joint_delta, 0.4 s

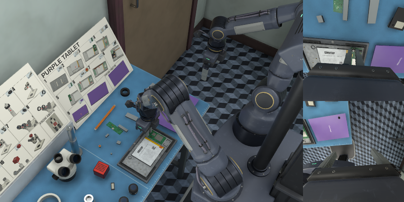R joints 1 -1 6 122 -23 62 17, 322 -239 1012, 0 0 -100, 0 -100 0, 110. L joints -25 47 -9 107 -22 35 37, 428 74 836, 0 0 -100, 0 -100 0, 11. Torso joints 513. Base. Camera -15 768 2161, 31 -51 -80, -84 -55 2

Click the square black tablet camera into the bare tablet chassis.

L501503499500500497500489 B500500500
